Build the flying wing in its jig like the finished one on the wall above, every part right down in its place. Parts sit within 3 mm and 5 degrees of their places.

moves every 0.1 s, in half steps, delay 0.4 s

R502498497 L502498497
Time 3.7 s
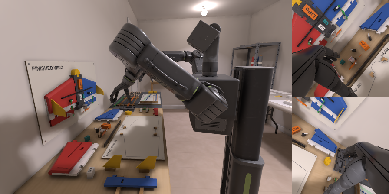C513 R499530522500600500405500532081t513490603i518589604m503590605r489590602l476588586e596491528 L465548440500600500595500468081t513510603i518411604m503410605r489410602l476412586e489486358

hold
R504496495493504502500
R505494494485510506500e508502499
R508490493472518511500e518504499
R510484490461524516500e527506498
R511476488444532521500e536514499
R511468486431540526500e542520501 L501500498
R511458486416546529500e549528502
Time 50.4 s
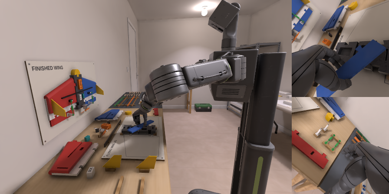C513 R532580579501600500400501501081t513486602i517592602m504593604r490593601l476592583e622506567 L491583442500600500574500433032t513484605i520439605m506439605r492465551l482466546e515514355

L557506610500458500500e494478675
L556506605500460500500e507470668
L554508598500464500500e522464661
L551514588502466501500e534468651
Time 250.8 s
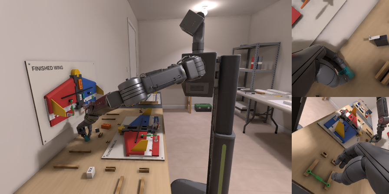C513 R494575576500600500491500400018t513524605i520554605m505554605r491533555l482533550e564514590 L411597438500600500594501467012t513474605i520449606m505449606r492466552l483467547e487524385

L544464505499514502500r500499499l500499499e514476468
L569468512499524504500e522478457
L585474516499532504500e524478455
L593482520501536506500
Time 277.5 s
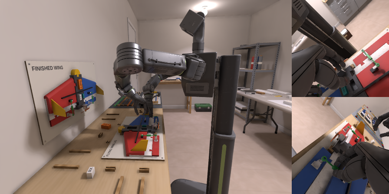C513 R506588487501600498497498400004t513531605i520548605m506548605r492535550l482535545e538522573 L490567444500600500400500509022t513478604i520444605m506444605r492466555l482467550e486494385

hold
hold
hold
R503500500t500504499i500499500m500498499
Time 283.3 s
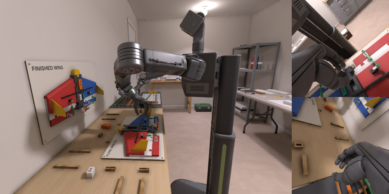C513 R476575586500600500423500436017t513525605i520554606m505554605r492534555l482533550e563513590 L490567444500600500400500508022t513478604i520444605m506444605r492466555l482467550e486494383

B487548573
B486550575
B486549573
B488545568
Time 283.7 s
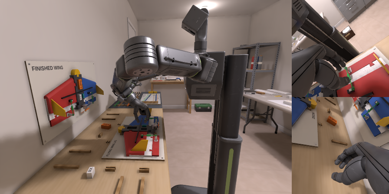C513 R457575550501600500434500425017t513525605i520554606m505554605r492534555l482533550e546513573 L493567412501600500400501492022t513478604i520444605m506444605r492466555l482467550e497494357

B489540561
B491533550
B494524537
B497514522
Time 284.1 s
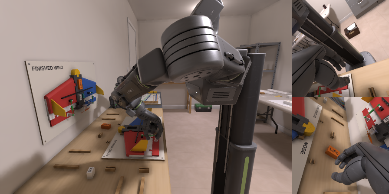C513 R442575505501600500449500414017t513525605i520554606m505554605r492534555l482533550e523513539 L504567376500600500404500474022t513478604i520444605m506444605r492466555l482467550e521494319

hold
hold
hold
hold
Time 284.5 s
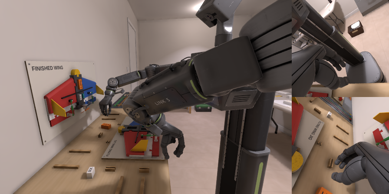C513 R437574464500600501464501407017t513525605i520554606m505554605r492534555l482533550e511513513 L519567347500600501409500458022t513478604i520444605m506444605r492466555l482467550e543494295

hold
hold
hold
hold
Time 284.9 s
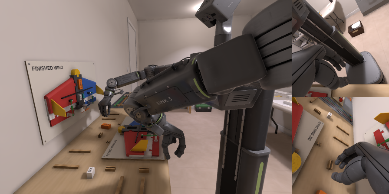C513 R436575465501600500464500407017t513525605i520554606m505554605r492534555l482533550e510513511 L518567348500600500409500458022t513478604i520444605m506444605r492466555l482467550e545494294

hold
hold
hold
R497508508
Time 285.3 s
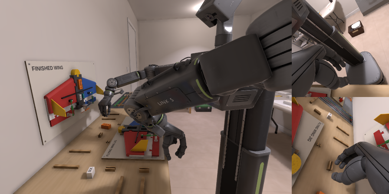C513 R436575464500600500464500407017t513525605i520554606m505554605r492534555l482533550e510513511 L519567347500600500409500458022t513478604i520444605m506444605r492466555l482467550e545494293

R491520518t500494500i500506500m500506500
R482538537t500488500i500511500m500511500
R474554551t500483500i500516500m500516500
R471560558t500485500i500514500m500514500
R472560557502502501500
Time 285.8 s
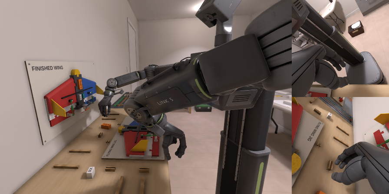C513 R436575464500600500464500407017t513525605i520554606m505554605r492534555l482533550e510513511 L519567347500600500409500458022t513478604i520444605m506444605r492466555l482467550e545494294

R476548545
R483534532
R491518518
hold
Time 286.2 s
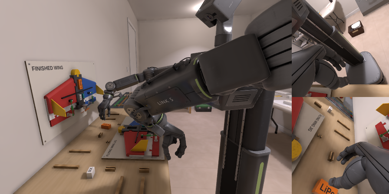C513 R432583471501600500465500406047t512510605i520569606m505569606r492534555l482533550e507518507 L519567347500600500409500458022t513478604i520444605m506444605r492466555l482467550e545494294

hold
hold
hold
R504500498t500503500i500496500m500495500
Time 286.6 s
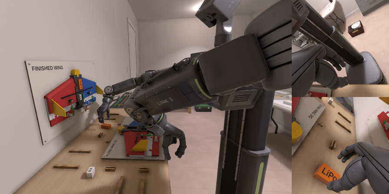C513 R428589478500600500464500407055t512505605i520573606m505573605r492534555l482533550e504523501 L519567347500600500409500458022t513478604i520444605m506444605r492466555l482467550e545494293

R504502498
R503510500499500502500i500496500m500495500
R503516500499498502500t500503500i500496500m500495500
R503526500t500503500i500495500m500495500
R504530498i500495500m500495500
R506530499500498500500t500504500i500495500m500495500
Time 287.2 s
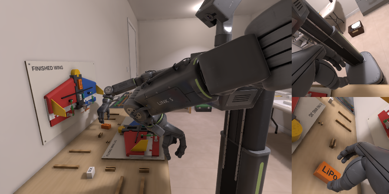C513 R428590478500600501464501407050t513507605i520570606m505570606r492534555l482533550e504524501 L519567347500600500409500458022t513478604i520444605m506444605r492466555l482467550e545494293

R506524499i500494500m500495500
R503514500t500504500i500494500m500495500
Rt500505500i500494500m500494500
Rt500505500i500494500m500494500
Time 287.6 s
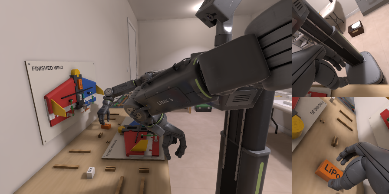C513 R428594478500600500464500407042t513510605i520565606m505564606r492534555l482533550e504526499 L519567347500600500409500458022t513478604i520444605m506444605r492466555l482467550e545494294

Rt500505500i500494500m500494500
Rt500503499i500498499m500499499
Rt500508499i499497499m500498499
Rt501513498i499496499m500496498r500500497l500500498
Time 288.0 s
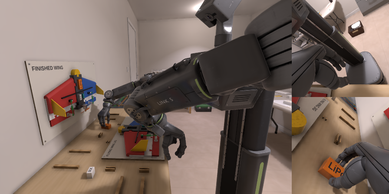C513 R428597478500600500465500406032t513514605i520558606m505558606r492534555l482533550e503528496 L519567347500600500409500458022t513478604i520444605m506444605r492466555l482467550e545494293

Rt501512498i499496499
R506490499t501512498i499494499m500494498l501500498
R506474499r500500498l501500498
R507452498r500500498
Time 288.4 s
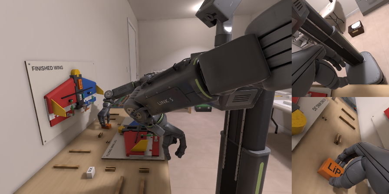C513 R428598478500600500465500406029t512514605i520556606m505556606r492534555l482533550e503528496 L519567347500600500409500458022t513478604i520444605m506444605r492466555l482467550e545494293

R510428497e508456539
R526416489497496500500i500494498r500500498l500500498e524448555
R550418480496492502500e543446572
R580436467495486504500
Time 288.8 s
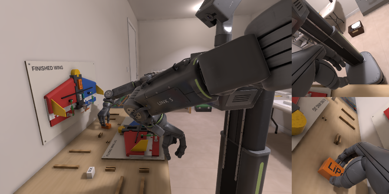C513 R428596478500600500465500406028t513516605i520556606m505556606r492534552l483533547e503528497 L519567347500600500409500458022t513478604i520444605m506444605r492466555l482467550e545494294

R601458458494484505500r500501498l500501499
R615478454494482505500
R616492452492480507500
R609500454494480505500
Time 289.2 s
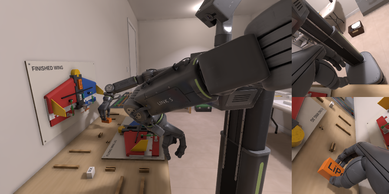C513 R430586477499600500466500406028t513516605i520556606m505556606r492534550l483533546e507520507 L519567347500600500409500458022t513478604i520444605m506444605r492466555l482467550e545494293

R598504459492482504500r499501499l500501499
R589506462493484502500
R584508465493486502500
R580514467495486504500
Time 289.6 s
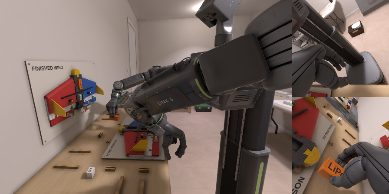C513 R448580470495600497476496403028t513516605i520556605m505556606r492535548l482534544e519516520 L519567348500600500409500458022t513478604i520444605m506444605r492466555l482467550e545494294

R576518469495488504500e522494514
R566524472496488502500e516498509
R547526480
R530524487
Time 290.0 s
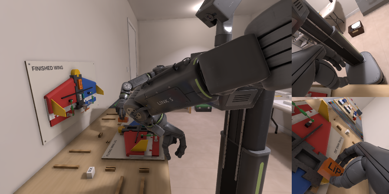C513 R463581463493599492485492401028t513516605i520556605m505556606r491535548l482535543e527515526 L519567347500600500409500458022t513478604i520444605m506444605r492466555l482467550e545494294

hold
hold
hold
hold
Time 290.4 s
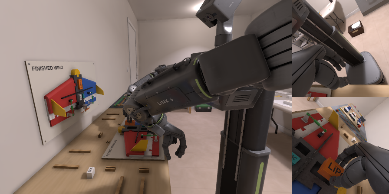C513 R474584459492599490492489401028t513516605i520556605m505556606r491535548l482535543e531515528 L519567347500600500409500458022t513478604i520444605m506444605r492466555l482467550e545494294

R502500501
R500502503500500503500
R500504503
R502504501
R503506500
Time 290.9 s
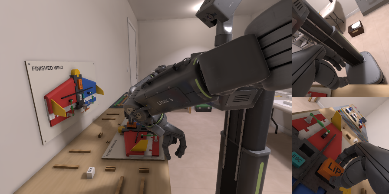C513 R475586458492599490492489401028t513516605i520556605m505556606r491535548l482535543e531515528 L519567347500600500409500458022t513478604i520444605m506444605r492466555l482467550e545494294

R503506500
R504504501
R506502502501500498500
R504502501506500495500
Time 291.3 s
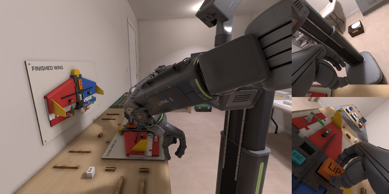C513 R475587459491599490493489401028t513516605i520556605m505556606r491535548l482535543e531515528 L519567347500600500409500458022t513478604i520444605m506444605r492466555l482467550e545494294

R502502497513500492500
R498504493518500489500
R496506492520500487500
R498508493514500491500
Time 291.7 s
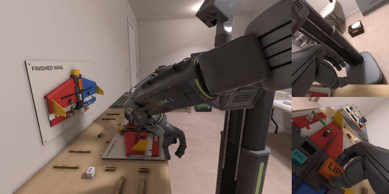C513 R475588459492599490492489401028t513516605i520556605m505556606r491535548l482535543e531516528 L519567347500600500409500458022t513478604i520444605m506444605r492466555l482467550e545494294

R501512496
R501514498t502511498r500501499l500501499
R503516500
R503512500
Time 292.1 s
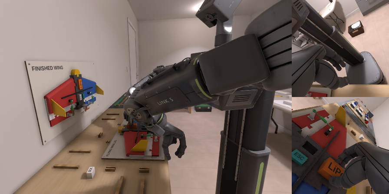C513 R475589458498600499492499400028t513516605i520556605m505556606r491535548l482535543e528516526 L519567347500600500409500458022t513478604i520444605m506444605r492466555l482467550e545494294

hold
hold
hold
hold
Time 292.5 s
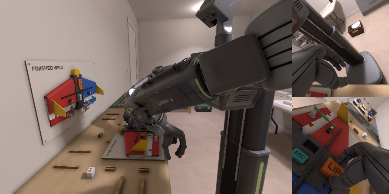C513 R475592458499600501492501400028t513516605i520556605m505556606r491536547l482535542e526517524 L519567347500600500409500458022t513478604i520444605m506444605r492466555l482467550e545494294

R501500498t501506499i499497499m500497499
Rt501500500i500500501m500499500
Rt500499500i500501500m500501500
Rt500499500i500502500m500502500
Rt500498500i500503500m500503500
Rt500498500i500503500m500503500
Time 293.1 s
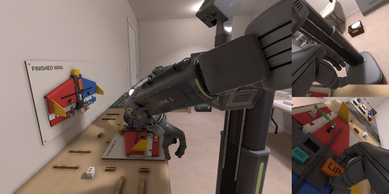C513 R475593458499600501492501400028t513515605i520556605m505556606r491536547l482536542e525517524 L519567347500600500409500458022t513478604i520444605m506444605r492466555l482467550e545494294

Rt500495500i500508500m500509500r500499503l500499503
Rt499497500l500499502
Rt499500500r500498506l501498505
Rt499502500r500500504l501497503
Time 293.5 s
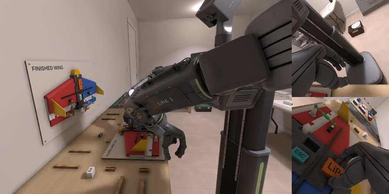C513 R475593458499600501492501400032t513513605i520558606m505558606r491536547l482536542e525517524 L519567347500600500409500458022t513478604i520444605m506444605r492466555l482467550e545494294

R503494500i500502500r500500503l501498503 L501500498500498500500
R503478500r500500502l500499502 L500500497500492500500
R499464494500502500500 L496500495500484500500
R492458477500510500500r500500502 L493498492500472500500
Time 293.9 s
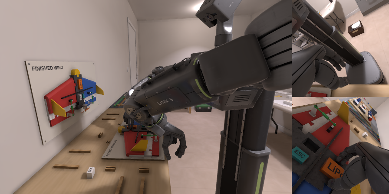C513 R475593458499600501492501400043t513510605i520565606m505566606r491535550l482534545e525517524 L519567347500600500409500458022t513478604i520444605m506444605r492466555l482467550e545494294

R487460458500520500500l500500501 L488498489500464500500
R482472444500526500500r500500501 L485498486500456500500
R480484440500528500500r500499501e467494478 L484500485500454500500e528502483
R480492437499530502500l501501501e462496471 L484500485500452500500e530500483
